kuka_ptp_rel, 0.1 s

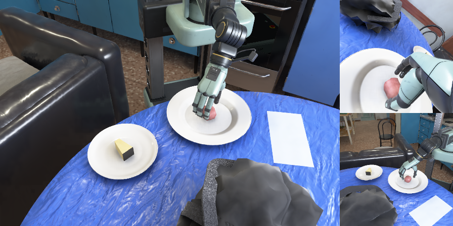R joints 12 93 2 14 -24 -64 42, 539 -164 44, 0 0 -100, 65 -76 1, 64, tips 15 8 124, 21 86 125, 4 86 125, -13 87 122. Torso joints 483. Camera 1120 -474 677, -67 20 -71, 29 96 0

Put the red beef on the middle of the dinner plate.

PTP_REL {A1 -0.04, A2 2.99, A3 0.1, A4 0.0, A5 0.43, A6 -2.76, A7 -1.21}
GRIP(81.6)
SET_thumb({thumb_x 0.0, thumb_y -2.0, thumb_z 0.0})
SET_index({index_x 0.0, index_y 1.8, index_z 0.0})
SET_middle({middle_x 0.0, middle_y 1.7, middle_z 0.0})
SET_ring({ring_x 0.0, ring_y 1.9, ring_z 0.0})
